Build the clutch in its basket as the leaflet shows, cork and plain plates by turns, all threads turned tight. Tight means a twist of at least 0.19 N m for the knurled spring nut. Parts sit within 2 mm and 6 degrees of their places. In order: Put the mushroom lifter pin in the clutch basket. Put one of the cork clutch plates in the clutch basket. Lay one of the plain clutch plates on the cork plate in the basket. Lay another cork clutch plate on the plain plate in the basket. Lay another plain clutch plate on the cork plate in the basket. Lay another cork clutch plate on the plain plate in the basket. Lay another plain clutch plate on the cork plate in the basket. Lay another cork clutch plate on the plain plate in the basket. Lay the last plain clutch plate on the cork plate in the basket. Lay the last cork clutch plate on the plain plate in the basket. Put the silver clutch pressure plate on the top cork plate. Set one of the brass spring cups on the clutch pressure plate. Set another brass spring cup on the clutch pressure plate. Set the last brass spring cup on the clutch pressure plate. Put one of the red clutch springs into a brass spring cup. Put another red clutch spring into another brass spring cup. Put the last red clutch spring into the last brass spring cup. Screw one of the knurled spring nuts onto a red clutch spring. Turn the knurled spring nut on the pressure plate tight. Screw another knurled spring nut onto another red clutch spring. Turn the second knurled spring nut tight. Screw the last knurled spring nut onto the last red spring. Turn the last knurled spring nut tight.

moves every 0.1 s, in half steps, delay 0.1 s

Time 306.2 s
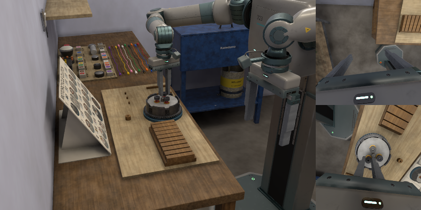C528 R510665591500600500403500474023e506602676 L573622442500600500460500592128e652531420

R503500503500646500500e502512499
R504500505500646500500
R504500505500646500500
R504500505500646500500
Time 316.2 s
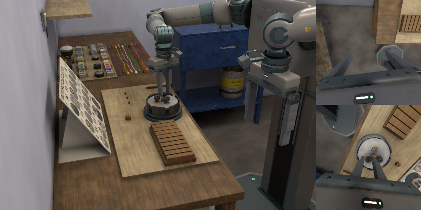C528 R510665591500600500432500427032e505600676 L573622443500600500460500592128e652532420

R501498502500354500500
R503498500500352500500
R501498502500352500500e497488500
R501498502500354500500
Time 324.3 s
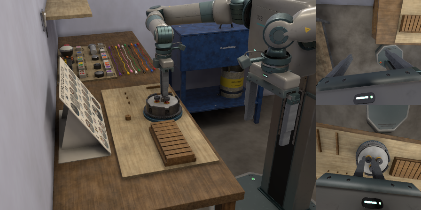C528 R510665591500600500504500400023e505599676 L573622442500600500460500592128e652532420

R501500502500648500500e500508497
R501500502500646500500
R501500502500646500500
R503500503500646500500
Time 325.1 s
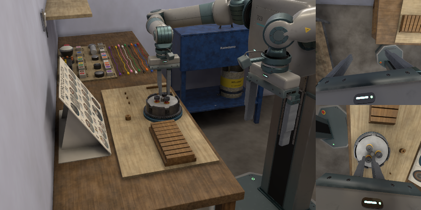C528 R510665591500600500400500504023e506603676 L573622442500600500460500592128e652532420

R503500503500648500500
R503500503500648500500
R503500503500646500500
R503500503500646500500
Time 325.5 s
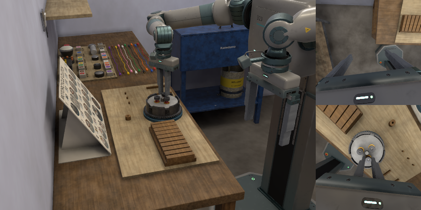C528 R510665591500600500436500577023e507605676 L573622442500600500460500592128e652532420

R504500502500646500500
R504500502500646500500e502512496
R504500502500646500500
R504500502500646500500
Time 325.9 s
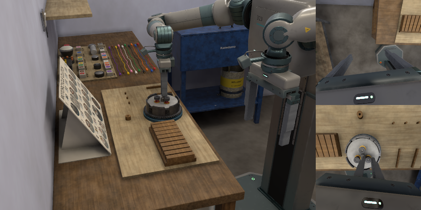C528 R509665591500600500513500599023e507608676 L573621443500600500460500592128e652532420

R504500502500646500500
R504500502500648500500
R504500502500640500500
R504500502500602500500e502510496
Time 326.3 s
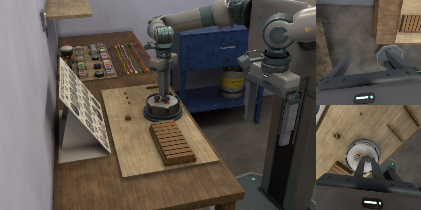C528 R510665591500600500582500558023e508611675 L573622443500600500460500592128e652532420

hold
hold
hold
hold
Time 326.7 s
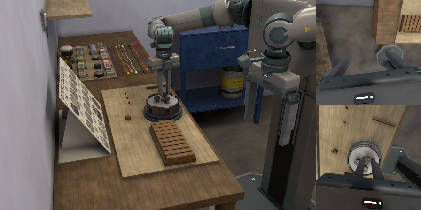C528 R510665591500600500593500536023e508611675 L573622443500600500460500592128e652531420

hold
R503498500500460500510
R503498500499422498508
R503498500499390498500
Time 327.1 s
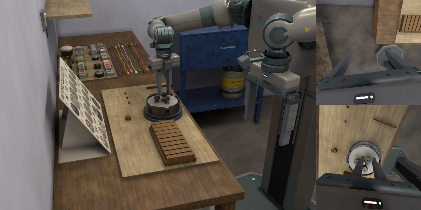C528 R510665591500600500586500551031e508611675 L573622443500600500460500592128e652531420

R501498502500380500500
R501498502500376500500
R500498500500376500500e493482501
R501498502500376500500
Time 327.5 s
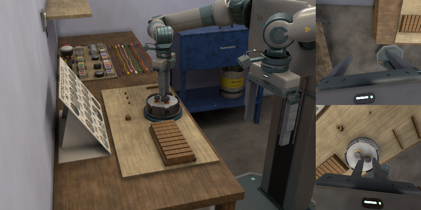C528 R510665591500600500534500594031e507609675 L573622443500600500460500592128e652531420

R501498502500376500500
R501498502500376500500
R503498500499376498500
R503498500497378500500
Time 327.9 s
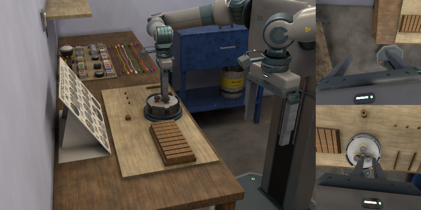C528 R510665591500600501466500594031e507606675 L573621443500600500460500592128e652532420

R501498502497390500500
R501498502498454501500
R501500502500528500468e499498498
R501500502500588500500
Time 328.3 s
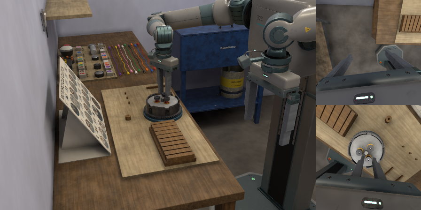C528 R510665591500600500435500576024e507606676 L573621443500600500460500592128e652532420

R503500500500614500500
R501500502500622500500
R501500502500624500500
R501500502500624500500
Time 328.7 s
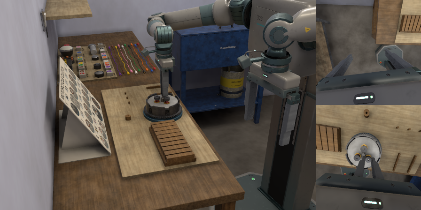C528 R510665591500600500494500600023e507607676 L573622442500600500460500592128e652532420

R501500502500622500500e502510496
R501498502500480500500
hold
hold
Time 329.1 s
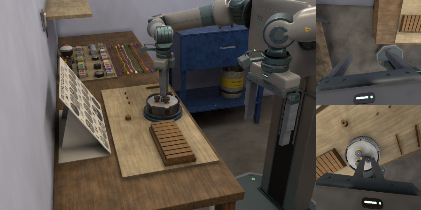C528 R510665591500600500523500597024e507608675 L573621443500600500460500592128e652532420

hold
hold
R501498502500534500500
R501498502498576501500
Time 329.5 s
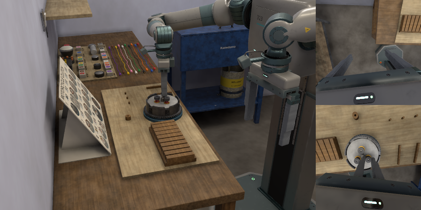C528 R510665591500600500506500600023e507607676 L573622443500600500460500592128e652532420

R501498502498610501500
R501498502500616500500
R501498502500586500500
R501500502500550500500
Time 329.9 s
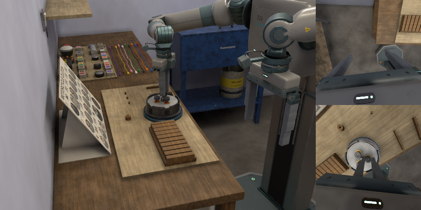C528 R510665591500600499560500580024e508610675 L573622443500600500460500592128e652532420

hold
hold
hold
hold
R501500502500502500510
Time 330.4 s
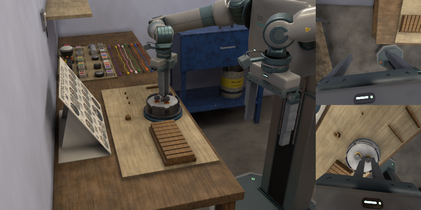C528 R510665591500600499566501575023e508610675 L573622443500600500460500592128e652532420

R501500502500502500509
hold
R503498500500500500500
R503492500
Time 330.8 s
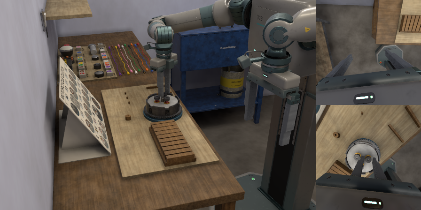C528 R510665591500600500567501575032e508610675 L573622443500600500460500592128e652532420

R501482502
R501462502
R503436503
R506412511500496500500e484440503
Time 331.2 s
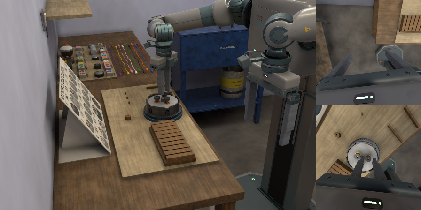C528 R510660591500600500566501575032e507608675 L573622443500600500460500592128e652532420

R513396526500490500500e489416514
R522394549500482500500e503412536
R534402573500474500500e524426561
R541416585500470500528e538444575
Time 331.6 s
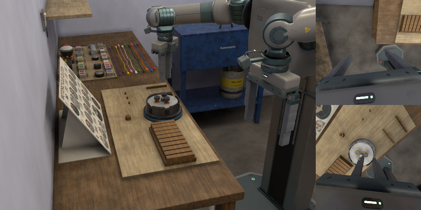C528 R512644597499600499560501580032e507595680 L573622442500600500460500592128e652532420

R541430585502470499500e543452578
R535446572502474499500
R526462554502480499500
R517476533
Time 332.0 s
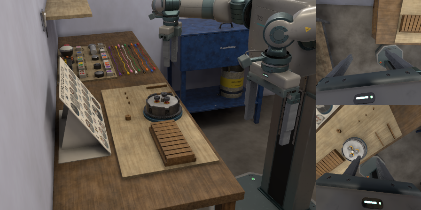C528 R518634610499600499547501588060e514588692 L573621443500600500460500592128e652532420

hold
R503494507
R503498503
hold
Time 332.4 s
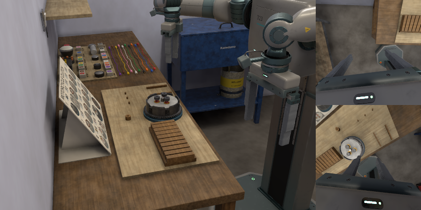C528 R519632612500600500545500589060e515587693 L573622443500600500460500592128e652532420

hold
hold
hold
hold
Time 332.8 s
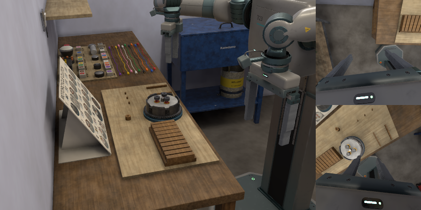C528 R519632612500600500545500589060e515587693 L573621443500600500460500592128e652532420

hold
hold
hold
hold
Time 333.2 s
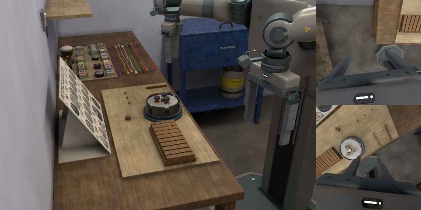C528 R519632612500600500545500589060e515587693 L573621443500600500460500592128e652532420

done
